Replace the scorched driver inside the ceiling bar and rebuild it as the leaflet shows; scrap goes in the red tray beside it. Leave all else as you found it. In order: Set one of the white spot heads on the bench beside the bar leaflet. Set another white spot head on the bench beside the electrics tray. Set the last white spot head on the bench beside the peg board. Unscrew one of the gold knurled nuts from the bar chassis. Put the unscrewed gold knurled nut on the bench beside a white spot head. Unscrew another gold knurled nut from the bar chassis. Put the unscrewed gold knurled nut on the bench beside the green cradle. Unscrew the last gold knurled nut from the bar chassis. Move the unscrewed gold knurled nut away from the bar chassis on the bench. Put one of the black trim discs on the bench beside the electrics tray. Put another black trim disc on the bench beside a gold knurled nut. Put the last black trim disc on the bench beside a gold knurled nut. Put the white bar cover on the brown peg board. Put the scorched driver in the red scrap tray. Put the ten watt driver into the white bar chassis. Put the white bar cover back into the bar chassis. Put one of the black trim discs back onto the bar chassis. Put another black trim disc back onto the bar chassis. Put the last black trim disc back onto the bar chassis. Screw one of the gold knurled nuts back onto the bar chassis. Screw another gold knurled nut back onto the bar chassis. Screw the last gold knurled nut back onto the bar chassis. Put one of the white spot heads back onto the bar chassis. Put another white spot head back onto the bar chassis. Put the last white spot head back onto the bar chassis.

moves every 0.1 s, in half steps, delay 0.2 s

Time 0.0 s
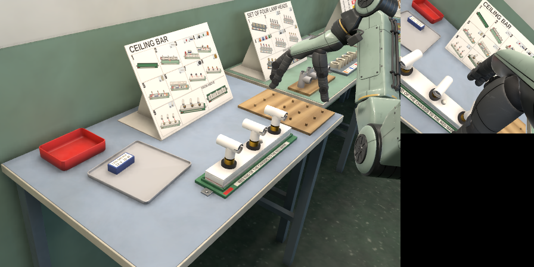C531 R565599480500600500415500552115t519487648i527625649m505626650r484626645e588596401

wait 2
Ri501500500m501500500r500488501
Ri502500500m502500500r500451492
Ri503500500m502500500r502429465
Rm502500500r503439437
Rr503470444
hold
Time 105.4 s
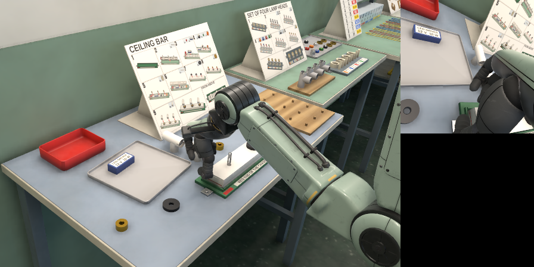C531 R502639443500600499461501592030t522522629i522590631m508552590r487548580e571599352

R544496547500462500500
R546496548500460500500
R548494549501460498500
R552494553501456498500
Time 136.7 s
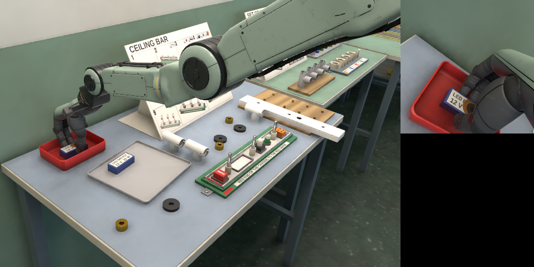C531 R415651478500600500422500563032t519531649i530582650m508581650r487552568e503563411

R502458501m500510500r500497508
R511456496500498500500m500504500r500499506
R527464490500496500500m500499500r500500504
R546482482500494500500r500500503
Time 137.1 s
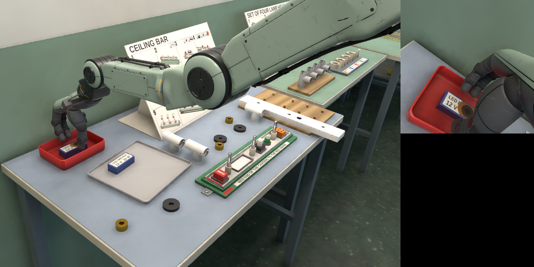C531 R415645478500600500422500563053t519521649i530591650m508594650r487548576e505566409

R559496477498494499500
R572506474498492499500
R581508469500492500500
R587512465498492499500t500501500
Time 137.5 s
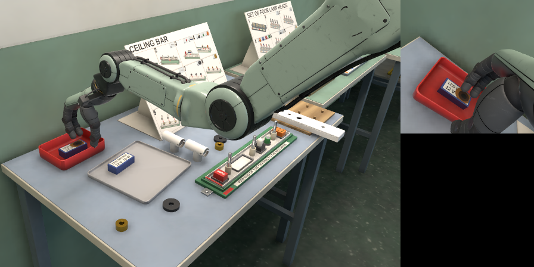C531 R426641474500600500419500559053t519520649i530591650m508592650r487548580e516578403

R584512466498492499500
R572510474499492497500
R556510480499494497500
R535508487
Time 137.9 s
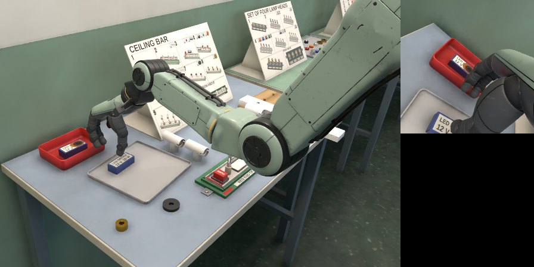C531 R445643467499600501416499554052t519520649i530591650m508592650r487548580e531589393

R515504496
hold
hold
hold
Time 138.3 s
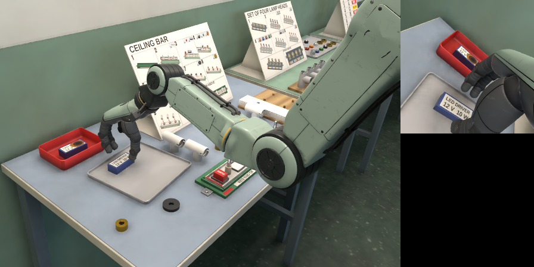C531 R451644464500600500415500553052t519521649i530591650m508592650r487548580e537592389

R498518499t500503500i500497500m500497500
R496534498t500505500i500495500m500495500
R496532498
R497520501t500504500i500496500m500495500
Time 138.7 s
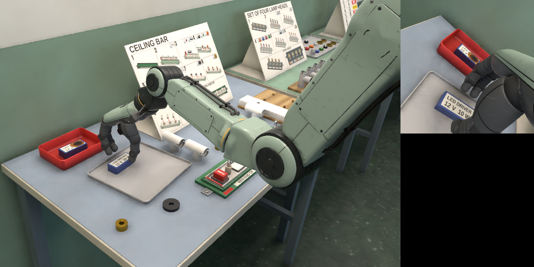C531 R451647464500600500415500553049t519522649i530590650m508591650r487548580e537592389

R500510500t500504500i500496500m500496500
Ri500496500m500496500
Rt500504500i500496500m500496500
Rt500504500i500496500m500496500
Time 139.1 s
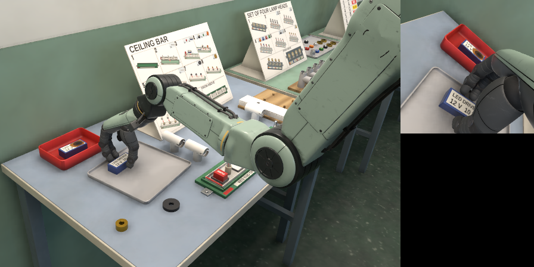C531 R450651464500600500415500553040t520526649i530585650m508585650r487548580e537592389

Rt500504500i500496500m500496500
Rt500504500i500496500m500496500
Rt500499500i500496500m500495500
Rt500504499i500499499m500499499
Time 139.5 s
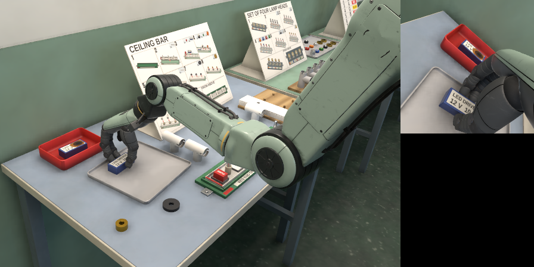C531 R451651464500600500415500553031t520530649i530580650m508581650r487548580e537592389

Rt501510498i500497499m500498499r500500497
Rt501517496i499496499m500496498r500500496
Ri499494499m500494498
Rt501515496i499492498m500493497r500500497
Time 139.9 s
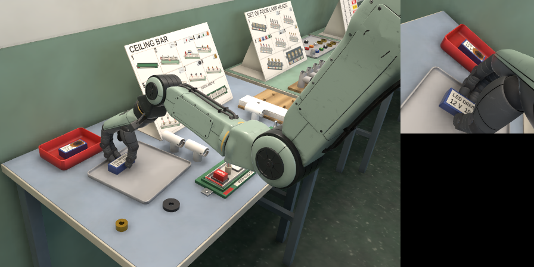C531 R451651464500600500415500553028t520532649i531579650m508579650r487548578e537592389

R502496501r500500497
R508482502m500492498r500500497
R521468503r500501497
R547466504500502500500r500501497
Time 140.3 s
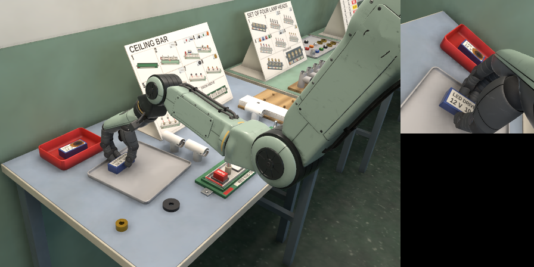C531 R451650464500600500415500553027t520533648i531579650m508579649r487548574e537592389

R573472505500504500500
R590476506498504499500r500501497
R596478507498504499500
R598480508498504499500
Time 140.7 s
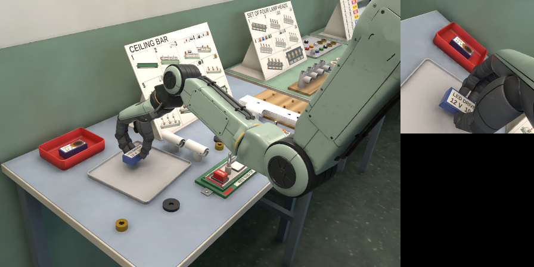C531 R463643466500600501416500554027t520533648i531579650m508579650r487549571e543594386

R600480509498504499500r500501498
R600478509501504498500
R600478509501504498500
R600480509499504497500
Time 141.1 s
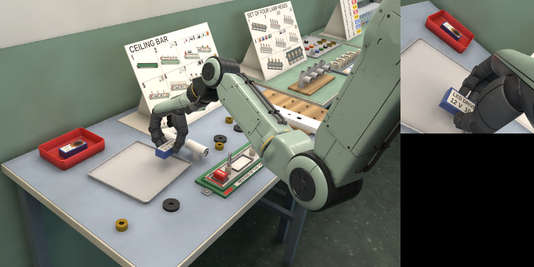C531 R485639468499600500418499557027t520533648i531579650m508579650r487551568e552597381

R599480511498504499500
R597480510498504499500
R598480508499504497500
R596484507499504497500
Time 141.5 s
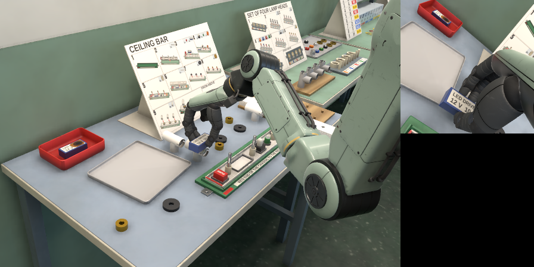C531 R507634470499600500420499559027t520533648i531579650m508579650r487551567e558599376

R589490508499504497500
R572508507
R550528506499502497500
R530542503
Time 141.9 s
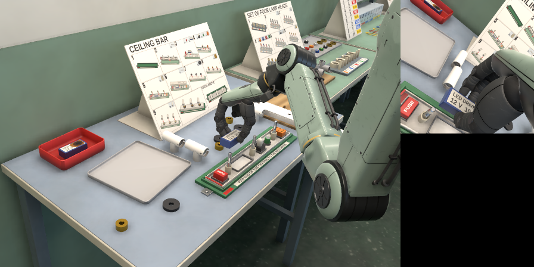C531 R527631471499600501421499562027t520533648i531579650m508579650r487551567e562599375

R513542501498502499500
R504526500
R503508499501502498500
hold
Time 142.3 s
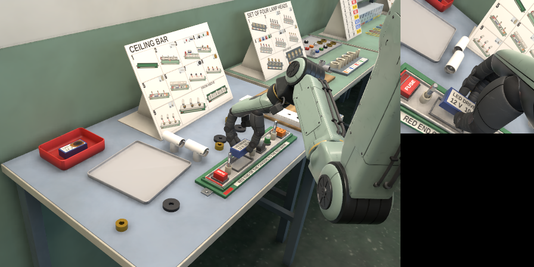C531 R532639472500600499422500563027t520533648i531579650m508579650r487551567e563599373

hold
R500512500500498500500
R500524500
R500528500
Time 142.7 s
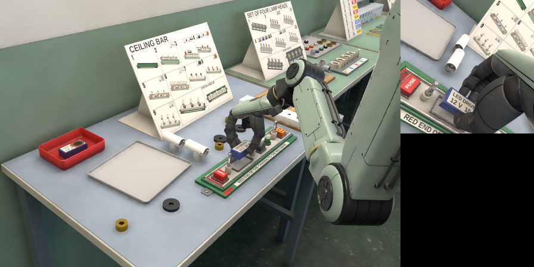C531 R533640472500600500422500563027t520533648i531579650m508579650r487551567e563599373

R500528500
R500526500
R500522500
Rm499492496r500501500
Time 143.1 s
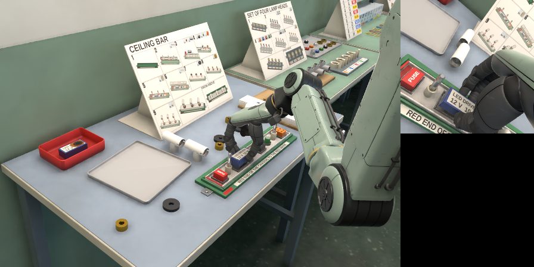C531 R533646472500600499422501562027t520533648i531579650m508579650r487551567e563599372

R500502500
hold
R500500500
Rt501511498i499494499m500494498
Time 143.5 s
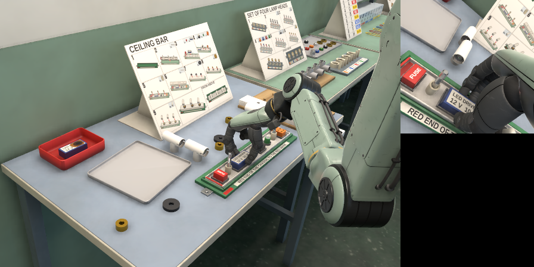C531 R533649472500600500422500562027t520533648i531579650m508579649r487552567e563599372

Rt500504499i500498499m500498499
Rt500499500i500501500m500501500
hold
Rt500499500i500501500m500501500
Rt500499500i500501500m500501500
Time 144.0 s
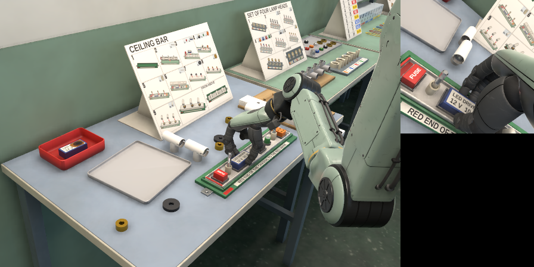C531 R533649472500600500422500562029t520531648i531580650m508580649r487552567e563599372

Rt500497500i500503500m500503500
Rt500493500i500508500m500507500r500498503
R500496500t500490500i500514500m500510500r500497507
R500476500500504500500t500489500i500518500m500511500r500497508
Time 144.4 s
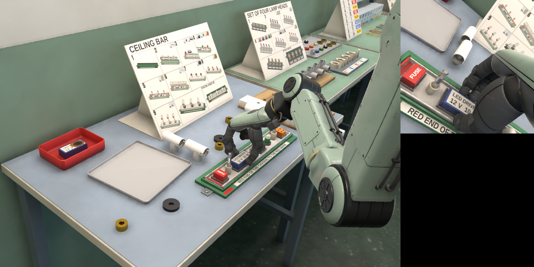C531 R533649472500600500422500562033t520529648i531581650m508582649r487552567e563599372

R501452503500510500500t500489500m500511500r500498508
R507438510500518500500t500489500i500509500m500511500r500499506
R514436522500528500500t500491500i500505500m500509500r500500504
R526450539500532500500t500494500
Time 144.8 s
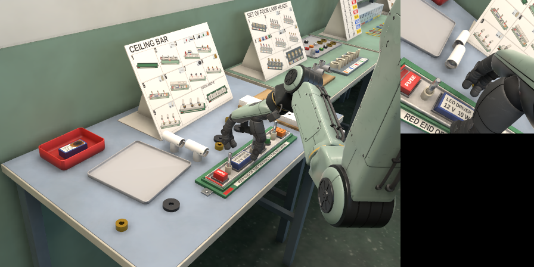C531 R533643472500600500424500565059t520518649i531599650m508594650r487548575e563599371

R535470552500532500500
R542486561500534500500m500501500
R544496567500534500500
R546500568501534498500
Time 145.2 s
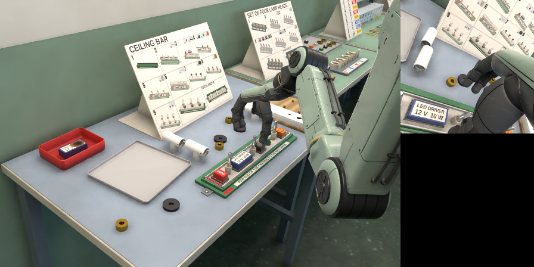C531 R539632482500600500444500583075t520509649i531603650m508603650r487548579e563599376

R548500567501534498500
R547500566501536498500
R546500568501536498500
R546500568501534498500
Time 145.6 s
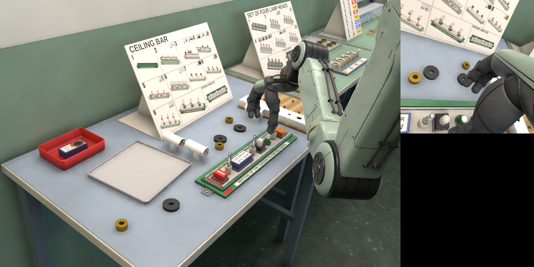C531 R548632495499600499465501594075t520509649i531603650m508603650r487548579e564597386

R546500568503534499500
R546500568503536499500
R547500566501536498500
R547500566501534498500
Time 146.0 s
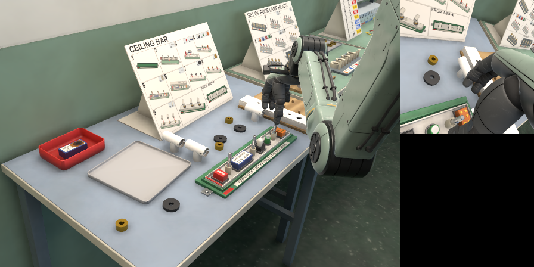C531 R560632512499600499495501600075t520509649i531603650m508603650r487548579e564593397

R546500568501534498500
R546500568504536497500
R546500568504536497500
R545504565501534498500
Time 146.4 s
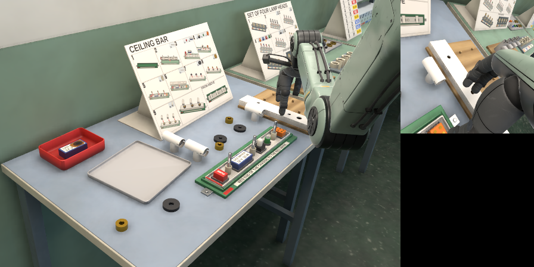C531 R570632527499600499522501598075t520509649i531603650m508603650r487548579e565587411

R542510561501532498500
R533524548501530498500
R523536535501526498500
R516544523501524498500
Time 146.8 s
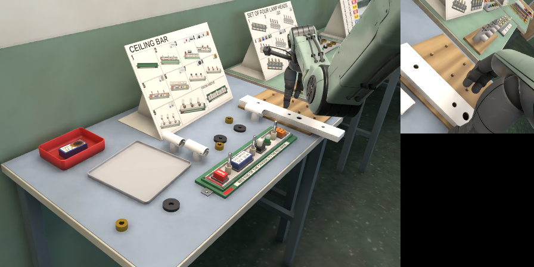C531 R580633542499600499546501589075t520509649i531603650m508603650r487548579e566577425

R508548512503522499500
R503538504503516499500
R500518500
R498504499
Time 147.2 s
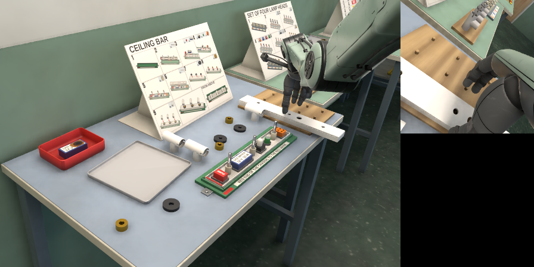C531 R583643546499600500561501579075t520509649i531603650m508603650r487548579e566568435

hold
hold
hold
R498522499t500502500i500498500m500498500
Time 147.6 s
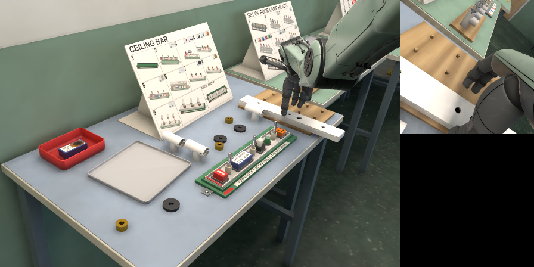C531 R583644546499600500563500578075t520509649i531603650m508603650r487548579e565567436

R498540499t500506500i500494500m500495500
R500536500
R500522500t500505500i500495500m500495500
R500510500t500504500i500495500m500495500
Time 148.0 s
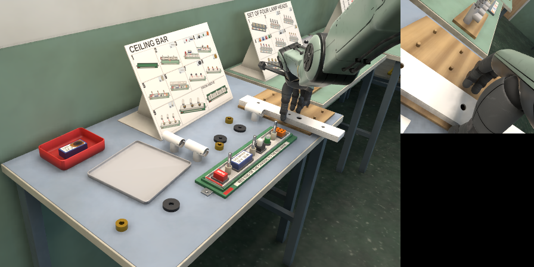C531 R583650546500600500562500578069t520512649i531600650m508600650r487548579e565564438

Rt500504500i500495500m500495500
Rt500504500i500495500m500496500
Rt500499500i500495500m500496500
Ri500495500m500496500
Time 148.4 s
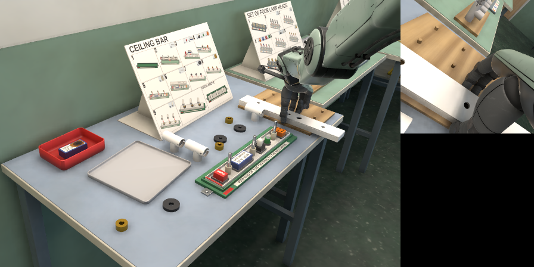C531 R583652546500600500562500578058t520517649i531594650m508594650r487548579e565562440

Ri500500501m500496500
Ri500501500m500496500
Rt500506500i500498500m500499500
Rt501517498i499492498m500494498r500500498
Rt501527496i499487498m500490497r500500496
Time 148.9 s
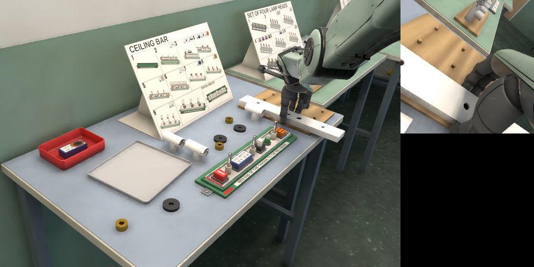C531 R583651546500600500562500578057t520515649i531592650m508590650r487548579e565562440

Rt502529494i499486497m500487496
Rt502529494i499485497m500486496r500500496
R498498499m500485496r500500497
R498482499498494499500r500500497
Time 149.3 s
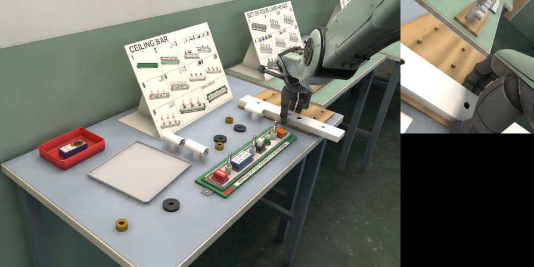C531 R583652546500600500562500578052t520519648i531590650m508590649r487548576e565562440

R500464500498488499500r500501497
R498452495500482500500
R493448490500474500500r500501497
R493446488500472500500
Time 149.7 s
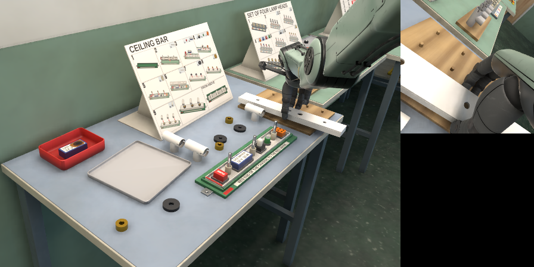C531 R583647546500600500557500582052t520519648i531590650m508590649r487549572e566566437

R491448482500470500500r500501497
R479454468499466502500
R466464449499460502500
R453480430499454502500r500501499
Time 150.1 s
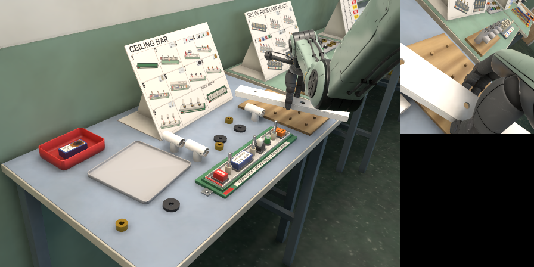C531 R580635542501600500538500593052t520519648i531590650m508590649r487550569e567575428

R445494415499448502500
R442498411499444502500
R442500411497444501500
R442500411497446501500
